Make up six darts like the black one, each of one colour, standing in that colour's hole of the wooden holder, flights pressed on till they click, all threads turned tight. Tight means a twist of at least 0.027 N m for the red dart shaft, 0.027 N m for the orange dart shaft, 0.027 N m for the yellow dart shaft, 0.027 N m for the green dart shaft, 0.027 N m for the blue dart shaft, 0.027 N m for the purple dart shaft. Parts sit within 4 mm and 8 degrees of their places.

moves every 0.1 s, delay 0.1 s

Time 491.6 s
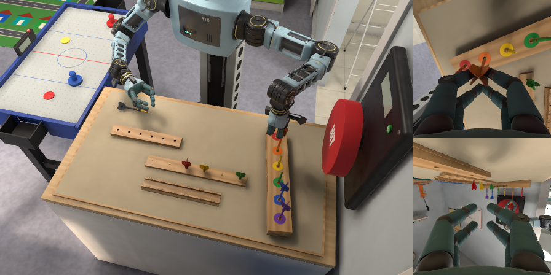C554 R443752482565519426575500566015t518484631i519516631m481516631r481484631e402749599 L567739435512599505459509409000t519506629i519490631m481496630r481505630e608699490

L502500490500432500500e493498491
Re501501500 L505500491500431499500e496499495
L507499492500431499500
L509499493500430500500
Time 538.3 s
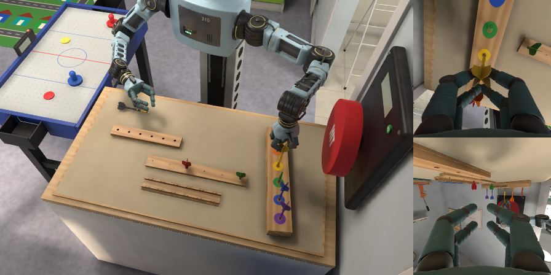C554 R443752482565519426575500566015t518484631i519516631m481516631r481484631e402749599 L569739421506600501401506491000t519508629i519493630m481494630r481503630e604700485

L500506502
L500512502
L500517501
L500518501
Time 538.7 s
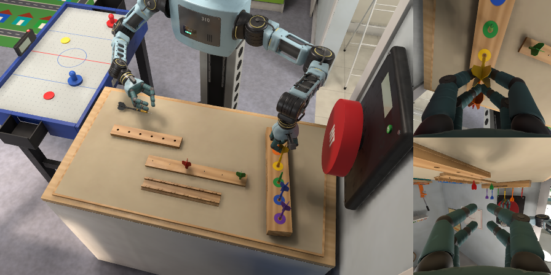C554 R443752482565519426575500566015t518484631i519516631m481516631r481484631e402749599 L569741421506600501401507491000t519508629i519493630m481494630r481503630e604700485

L500515501500504500500
L504509501500523500500
L508508501500544500500
L511508498501561500500
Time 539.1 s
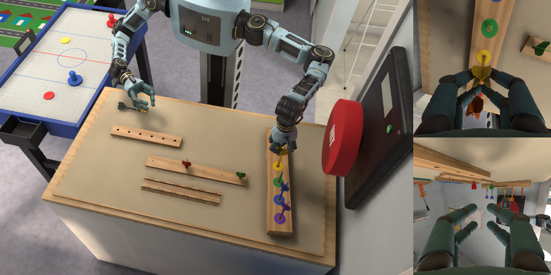C554 R443751483565518426575500566015t518484631i519516631m481516631r481484631e402748599 L569745421507600500400507498000t519508629i519493630m481494630r481503630e604700486

L511508496501568500500
L511508494502570500500
L510507492502570499500
L508507491502570499500
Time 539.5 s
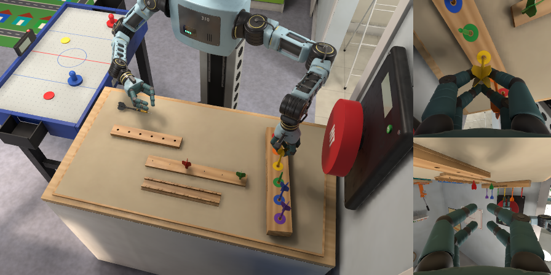C554 R443752483565518426575500566015t518484631i519516631m481516631r481484631e402749599 L572745420505600495425507565000t519508628i519493630m481494630r481503630e607700489

L506507489501570499500
L503508489501570499500
L501508489501570499500
L498507489501570499500
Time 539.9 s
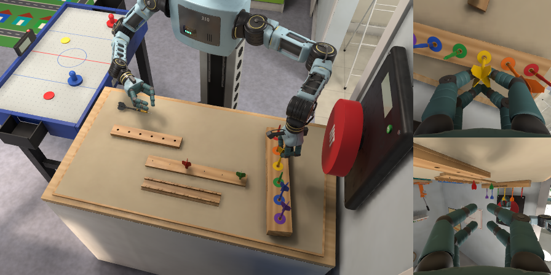C554 R443752483565518426575500566015t518484631i519516631m481516631r481484631e402749599 L574745416500600493496507600000t519508628i519493630m481494630r481503630e606700489

L496507489500570499500
Re500500499 L494507491500570499500e491501490
L493507493500570498500
L491507494500570498500
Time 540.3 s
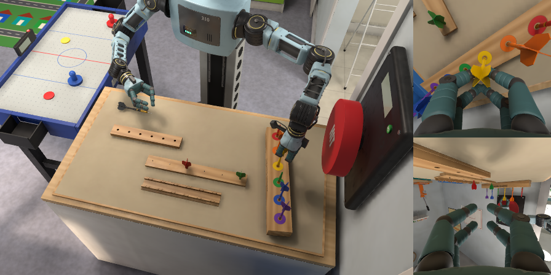C554 R443752483565518426575500566015t518484631i519516631m481516631r481484631e402749599 L572745413495600495570507571000t519508628i519493630m481494630r481503630e604701485

L490507496500570499500
L489507498500570499500
L490507501499570499500
L490507503499570500500
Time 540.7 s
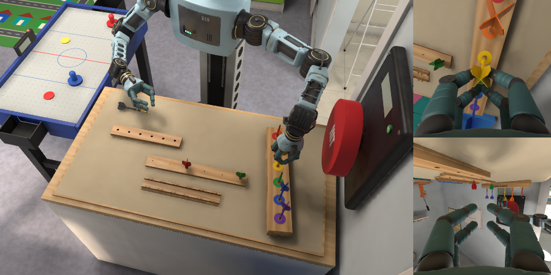C554 R443752482565518426575500566015t518484631i519516631m481516631r481484631e402749599 L569745412494600501600506497000t519508628i519493630m481494630r481503630e600701481

L491507506499570500500
L492507507500570500500
L494507509500570500500e501499500
L496507510500570500500e502498502
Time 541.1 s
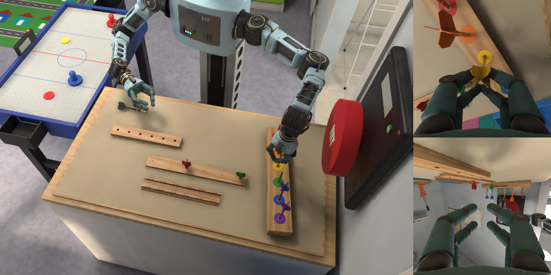C554 R443752483565518426575500566015t518484631i519516631m481516631r481484631e402749599 L565745413496600505566506425000t519508628i519493630m481494630r481503630e598702480

L498506511500567501500e505498504
L500503508500548501500e504499504
L501499504
L501498502
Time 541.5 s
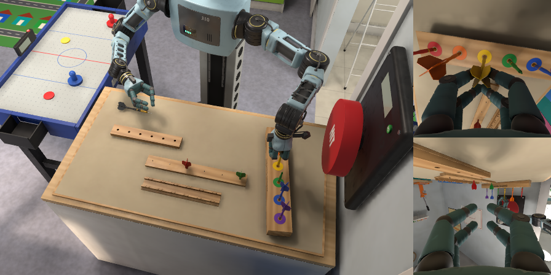C554 R443752482565518426575500566015t518484631i519516631m481516631r481484631e402749599 L564745417501600506497506400000t519507628i519493630m481494630r481503630e599701480

hold
hold
hold
hold
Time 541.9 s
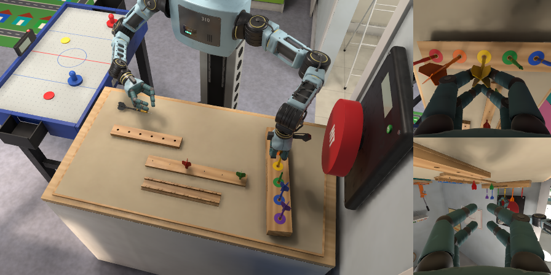C554 R443752482565519426575500566015t518484631i519516631m481516631r481484631e402748599 L565745417501600506490506401000t519508628i519493630m481494630r481503630e599701481

hold
Lt500484491i500526484m500526483r500475483
Lt500501500i500501500m500499500r500499500
Lt500502500i500498500m500498500r500502500
Lt500504500i500496500m500496500r500504500
Lt500507501i500493500m500492500r500511500
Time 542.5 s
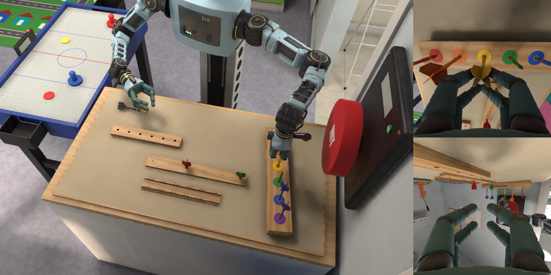C554 R443752482565519426575500566015t518484631i519516631m481516631r481484631e402748599 L565745417500600506490506401003t519510629i519491630m481492631r481505631e599701481

Lt500509501i500492500m500492500r500511500
Lt500508502
Lt500502501m500496500r500505500
hold
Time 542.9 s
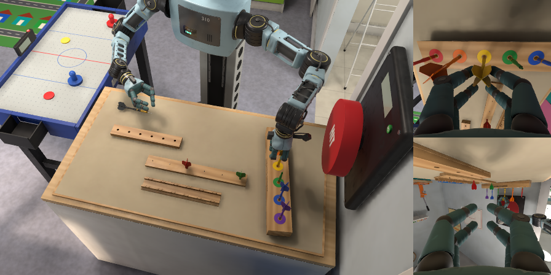C554 R443752482565519426575500566015t518484631i519516631m481516631r481484631e402748599 L565745417500600506490506401019t519519630i519483630m481484631r481515631e599701481

hold
L500496501r500501500
L500489501
L499478501
L499467501
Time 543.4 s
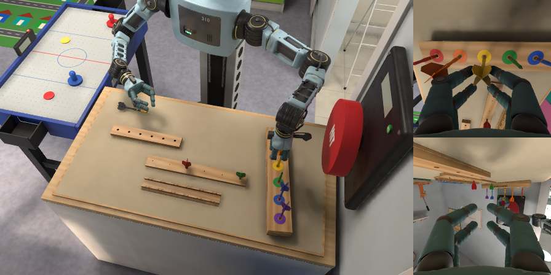C554 R443752482565519426575500566015t518484631i519516631m481516631r481484631e402748599 L565744417500600506490506401020t519518631i519481631m481482631r481518631e599701481

L498466501
L496473501
L486484502500497499500
L472490501500494499500
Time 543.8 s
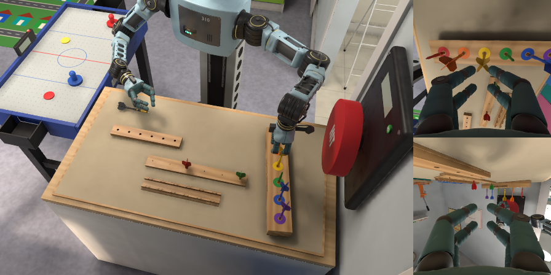C554 R443752482565519426575500566015t518484631i519516631m481516631r481484631e402748599 L564734417500600506490506401020t519518631i519481631m481482631r481518631e597699479

L455497501499490499500
L440504501499488500500
L430511502498485500500e469503479
L426515502498484500500e464504478
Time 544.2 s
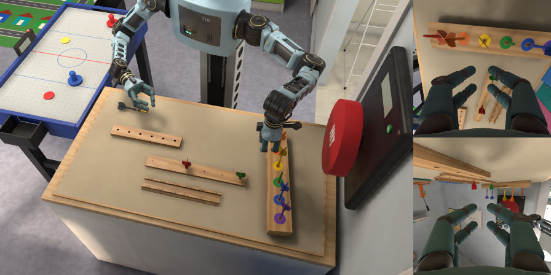C554 R443752482565519426575500566015t518484631i519516631m481516631r481484631e402748599 L551732416501600505499505400020t519518631i519481631m481482631r481518631e591700474

L425518502498484500500e459504478
L426521502498484500500
L426522501498484500500
L427525501498484500500
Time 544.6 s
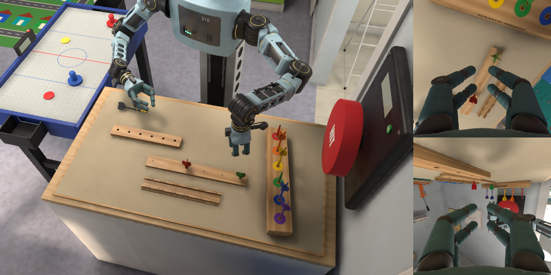C554 R443752482565519426575500566015t518484631i519516631m481516631r481484631e402748599 L526738417501600504518503402020t519518631i519481631m481482631r481518631e578701467

L428527501498485501500
L429529502498485501500
L433530502498485501500
L436530502498486500500
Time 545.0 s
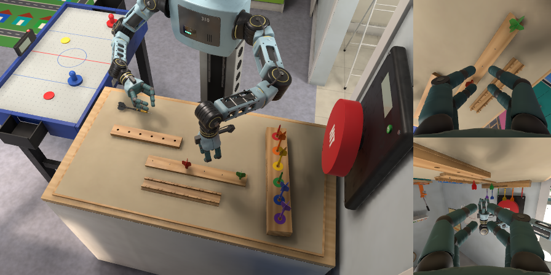C554 R443752482565519426575500566015t518484631i519516631m481516631r481484631e402748599 L501747417501600502536502407020t519518631i519481631m481482631r481518631e560705463

L446527501498488501500
L459522501498491501500
L475514501498494501500
L488507501
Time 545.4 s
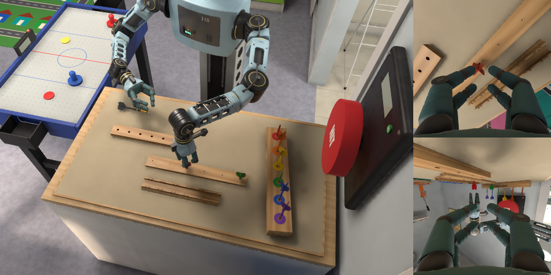C554 R443752482565519426575500566015t518484631i519516631m481516631r481484631e402748599 L481757418501600501549501413020t519518631i519481631m481482631r481518631e542708463

hold
hold
hold
hold
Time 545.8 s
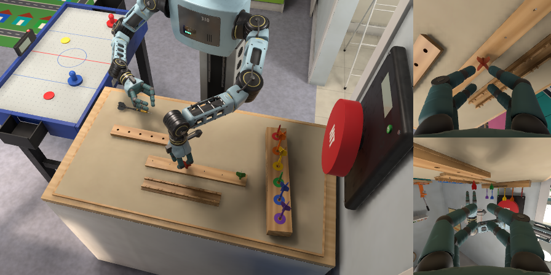C554 R443752482565519426575500566015t518484631i519516631m481516631r481484631e402748599 L478758418500600500552500414020t519518631i519481631m481482631r481518631e539708464

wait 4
L502500500
hold
hold
hold
L502503501
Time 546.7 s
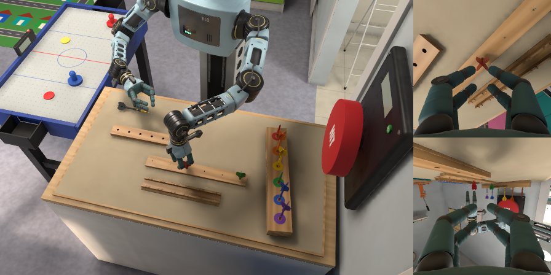C554 R443752482565519426575500566015t518484631i519516631m481516631r481484631e402748599 L478759417500600500552500414020t519518631i519481631m481482631r481518631e539709464

L502507501
L503513501e499502499
L503519500
L502521500
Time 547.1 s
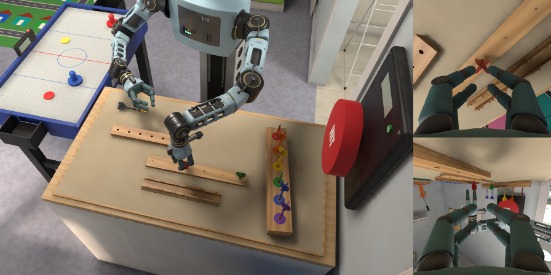C554 R443752482565519426575500566015t518484631i519516631m481516631r481484631e402748599 L479762417500600500552500414020t519518631i519481631m481482631r481518631e540709464

L502522501
L501518501
L501513501
hold
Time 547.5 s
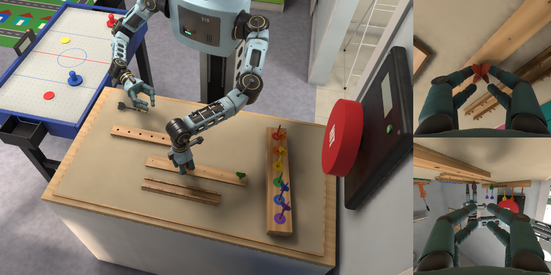C554 R443752482565519426575500566015t518484631i519516631m481516631r481484631e402749599 L479769417500600500552500414020t519518631i519481631m481482631r481518631e540712464

hold
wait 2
Lt500496500i500504500m500504500r500496500
hold
hold
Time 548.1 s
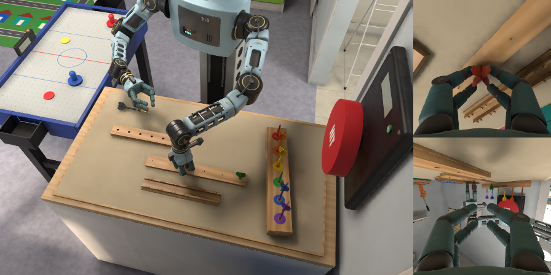C554 R443752482565519426575500566015t518484631i519516631m481516631r481484631e402749599 L479770417500600500552500414017t519516631i519483631m481484631r481516631e540712465

Lt500496500i500504500m500504500r500496500
Lm500504500r500496500
Lt500496500i500504500m500504500r500496500
Lt500496500i500504500m500504500r500496500
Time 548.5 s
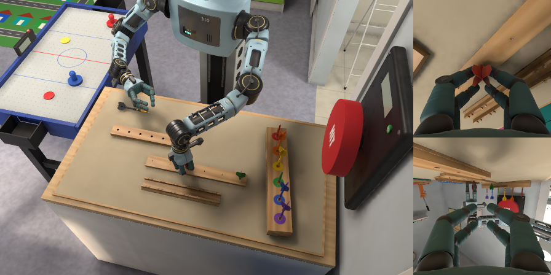C554 R443752482565519426575500566015t518484631i519516631m481516631r481484631e402749599 L479770417500600500552500414009t519512631i519487631m481488631r481512631e540712465

Lm500504500r500496500
Lt500501500i500499500m500504500r500496500
Lm500504500r500496500
Lt499500500i500501500m500502500r500498500
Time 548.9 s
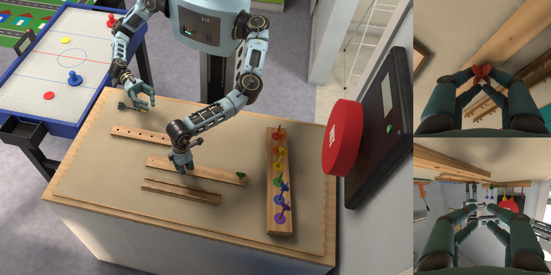C554 R443752482565519426575500566015t518484631i519516631m481516631r481484631e402749599 L479770417500600500552500414007t519511631i519487631m481492631r481508631e540712465

Lt500486494i500521490m500518490r500482490
Lt500474485i500538475m500534474r500466474
Lt500467476i500545459m500542458r500458458
Li500544461m500541460r500459460
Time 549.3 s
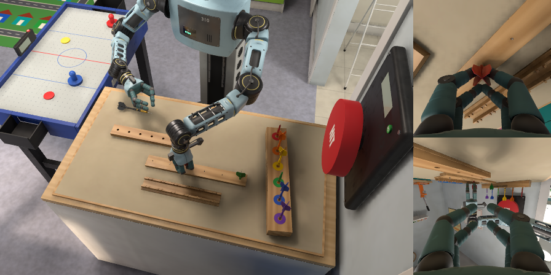C554 R443752482565519426575500566015t518484631i519516631m481516631r481484631e402749599 L479770417500600500552500414001t519508630i519491630m481495630r481505630e539712465

Lt500470478
L501496501t500471479i500543461
L501489501
L503485501500497500500
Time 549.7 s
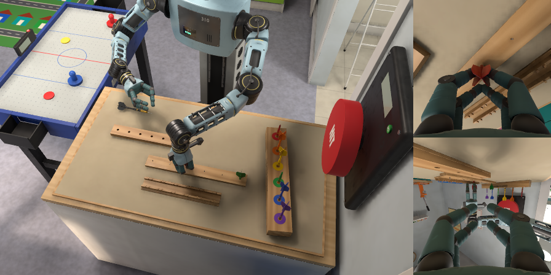C554 R443752482565519426575500566015t518484631i519516631m481516631r481484631e402749599 L479769417500600500552500414000t519507629i519491630m481496629r481505629e540712465

L507486502500492500500
L516488504500480500500
L528488505500466500500
L539487507500452500500
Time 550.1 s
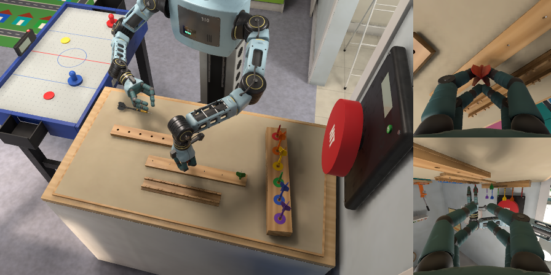C554 R443752482565518426575500566015t518484631i519516631m481516631r481484631e402749599 L482765418500600500563500422000t519507629i519491630m481496629r481505629e542711464

L548486510500443500500e549501500
L552485512500437500500e552499503
L555486515501434500500e554498507
L555486517501433500500e553498511
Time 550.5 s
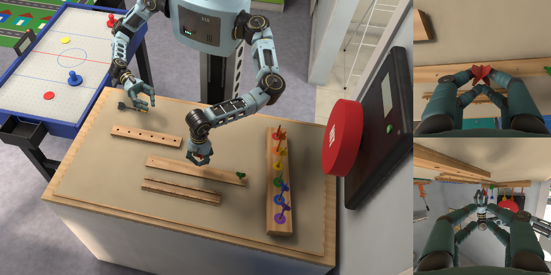C554 R443752482565519426575500566015t518484631i519516631m481516631r481484631e402749599 L498760421500600499598500478000t519507629i519491630m481496629r481505629e559712463

L555486519501433500500e552496514
L555486521501433500500
L554486523501433500500
L552486525501433500500
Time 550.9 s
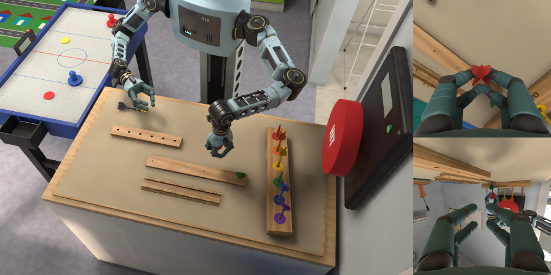C554 R443752482565519426575500566015t518484631i519516631m481516631r481484631e402749599 L516756427500600499584501554000t519507629i519491630m481496629r481505629e578710468

L551486526501433500500
L549487527501433500500
L547487528501433500500
L544486528501433500500
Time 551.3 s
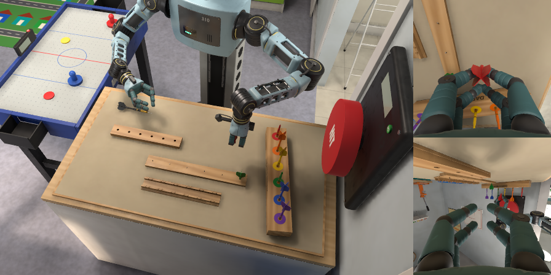C554 R443752482565519426575500566015t518484631i519516631m481516631r481484631e402749599 L533751435500600499521501598000t519507629i519491630m481496629r481505629e594707477

L542486527501433500500
L540486527501433500500
L539486526501433500500
L537486525501433500500
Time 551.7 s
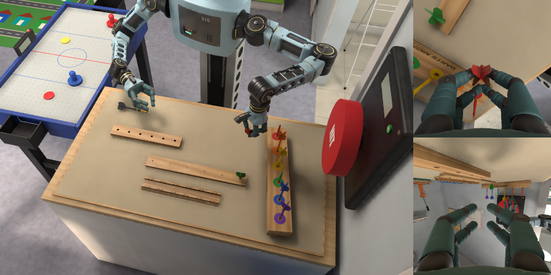C554 R443752482565519426575500566015t518484631i519516631m481516631r481484631e402749599 L548747444500600499445501584000t519507629i519491630m481496629r481505629e607700489

L535486523501433500500e520483537
L534486521501433500500
L533486519500433500500t500471480i500543460
L531488517501437500500
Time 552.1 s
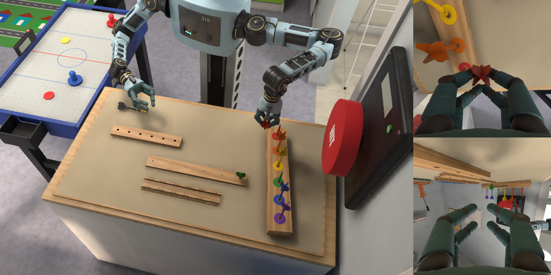C554 R443752482565519426575500566015t518484631i519516631m481516631r481484631e402749599 L560742451500600500402500520000t519507629i519491630m481496629r481505629e615693503

L528491513500444500500
L522495510501456499500
L514499506501471499500
L508501504500484499500
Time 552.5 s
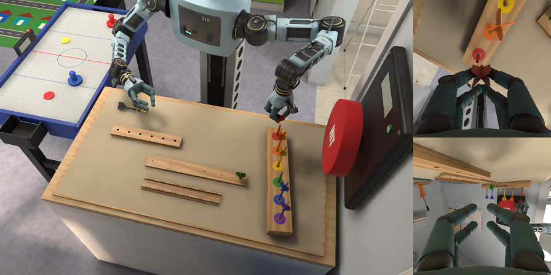C554 R443752482565519426575500566015t518484631i519516631m481516631r481484631e402749599 L570739455500600500411500455000t519507629i519491630m481496629r481505629e618688514

Le501501503
L501500502500498500500
hold
hold
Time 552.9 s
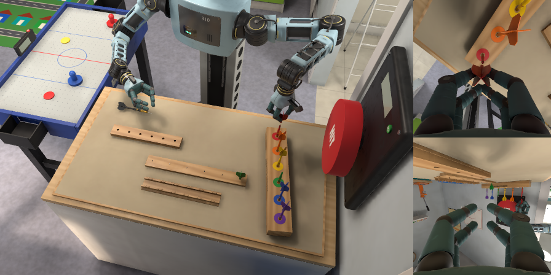C554 R443752482565519426575500566015t518484631i519516631m481516631r481484631e402749599 L571740456500600500414500450000t519507629i519491630m481496629r481505629e618688515

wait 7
L499500501
hold
hold
hold
L500501501499500499500
L500503500498500498500
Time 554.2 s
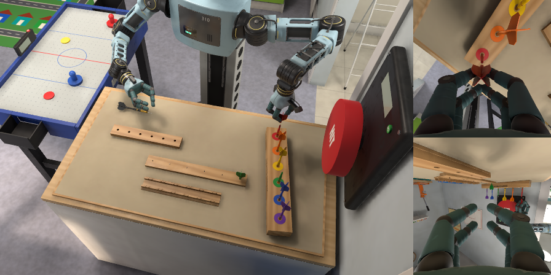C554 R443752482565519426575500566015t518484631i519516631m481516631r481484631e402749599 L570740456500600500414500450000t519507629i519491630m481496629r481505629e618689515

L500505499497500497500
L499507499497500497500
L499508500
L500508501
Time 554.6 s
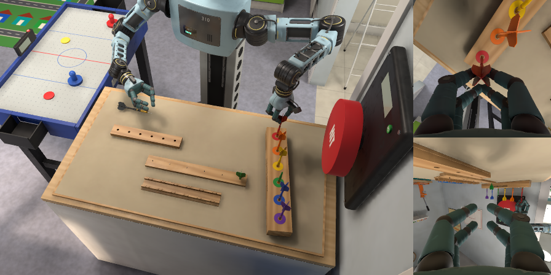C554 R443752482565519426575500566015t518484631i519516631m481516631r481484631e402749599 L570742455503600497414502450000t519507629i519491630m481496629r481505629e618689515

L500510501
L500513501
L500515501
L500515501500500500500
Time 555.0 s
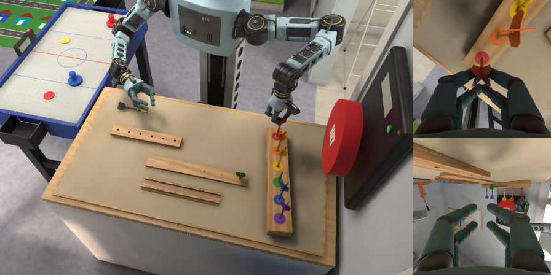C554 R443752483565518426575500566015t518484631i519516631m481516631r481484631e402748599 L570745455504600496414502450000t519507629i519491630m481496629r481505629e618688514

L501512501t500471479i500542462
hold
hold
hold
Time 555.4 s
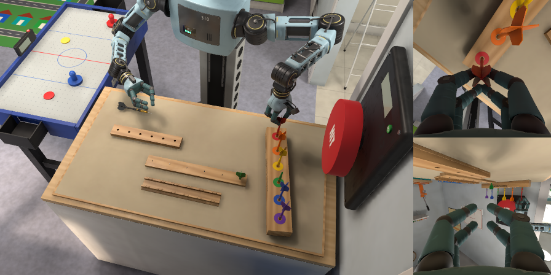C554 R443752483565518426575500566015t518484631i519516631m481516631r481484631e402749599 L570745455505600494414501450000t519507628i519491629m481496629r481505629e618688515

L505507500503523501500
L508503502503547501500e502501510
L511502502503565500500e503500514
L512503501502570500500e503501514
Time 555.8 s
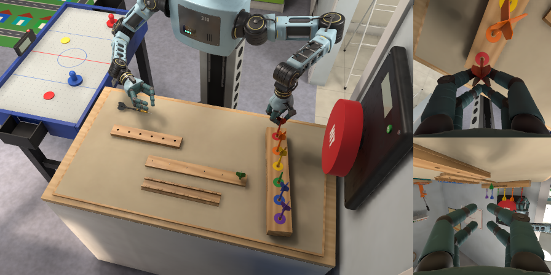C554 R443752483565518426575500566015t518484631i519516631m481516631r481484631e402749599 L571745455504600494402502479000t519507628i519491629m481496629r481505629e618688516

L512503499501571500500e502501511
L512503497501571500500e502503508
L511503495501571500500
L509503492501572500500
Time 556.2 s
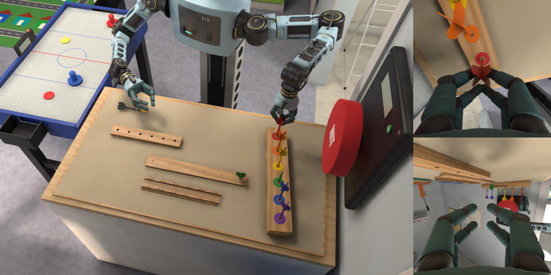C554 R443752482565518426575500566015t518484631i519516631m481516631r481484631e402749599 L575745455499600494418503558000t519507628i519491629m481496629r481505629e619688521

L507503491501572500500
L505503490501572499500
L502503489500571499500
L500503489500571499500e498509483
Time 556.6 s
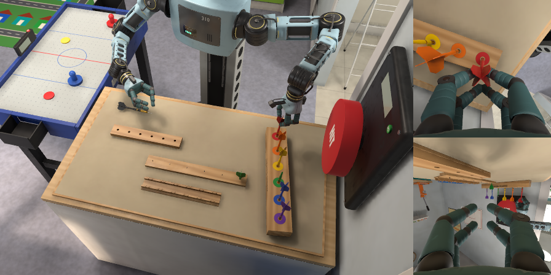C554 R443752482565519426575500566015t518484631i519516631m481516631r481484631e402749599 L577745452495600497489502599000t519507628i519491629m481496629r481505629e619689520

L498503489500571499500
L496503490500572499500
L493503491500572499500
L491503493500572499500
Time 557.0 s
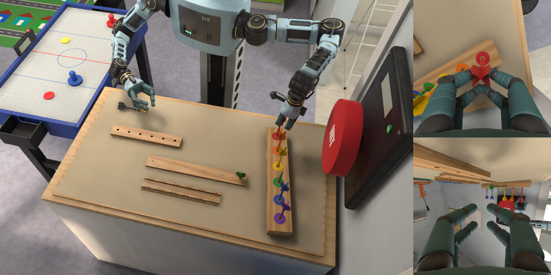C554 R443752482565519426575500566015t518484631i519516631m481516631r481484631e402748599 L576745448495600501566503575000t519507628i519491629m481496629r481505629e619692514

L490503495500572499500
L489503497500571499500
L489503499500571499500
L488503502500571500500e497506490
